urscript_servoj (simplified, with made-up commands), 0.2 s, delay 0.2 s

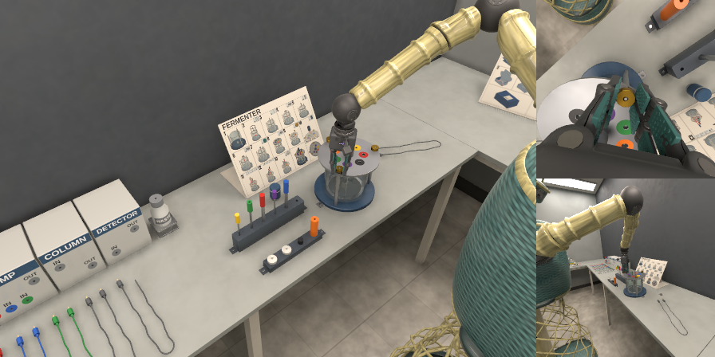R joints 116 24 53 109 -73 -59 125, 671 -14 200, 0 0 -100, 78 62 0, 25. Torso joints 724. Base. Camera -34 775 1112, 60 -42 -68, -59 -80 -3
servoj([2.0320, 0.4104, 0.9188, 1.9095, -1.2684, -1.0310, 2.1751])
rq_move(198)
set_torso([0.724])
set_base([0.000, 0.000, 0.0000])

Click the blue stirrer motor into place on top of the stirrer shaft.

servoj([2.0361, 0.4107, 0.9172, 1.9095, -1.2643, -1.0304, 2.1950])
rq_move(173)
set_base([0.000, 0.000, 0.0001])
